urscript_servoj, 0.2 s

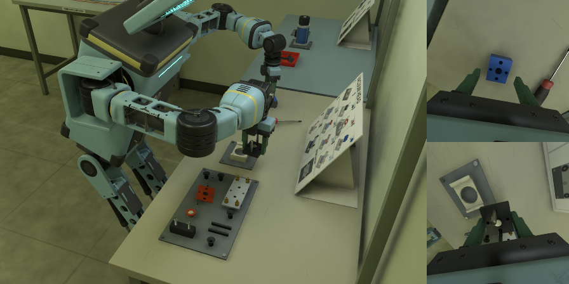R joints 113 18 -93 99 90 -85 -1, 457 -23 95, 0 2 -100, 99 -15 -1, 56. L joints 108 83 -93 114 87 -83 60, 396 446 70, -1 0 -100, 47 -88 0, 74. Torso joints 440. Base. Camera 694 -1068 856, -28 77 -57, 94 35 1
servoj([1.9642, 0.3113, -1.6308, 1.7224, 1.5635, -1.4913, -0.0110]) # right
rq_move(126) # right
servoj([1.8836, 1.4525, -1.6262, 1.9947, 1.5099, -1.4520, 1.0400]) # left
rq_move(83) # left
set_torso([0.440])
set_base([0.000, 0.000, 0.0000])

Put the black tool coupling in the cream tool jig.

servoj([1.9565, 0.2209, -1.6339, 1.7683, 1.5533, -1.4844, 0.0018]) # right
rq_move(149) # right
servoj([1.8864, 1.4541, -1.6241, 1.9966, 1.5110, -1.4539, 1.0400]) # left
set_base([0.000, 0.000, -0.0003])
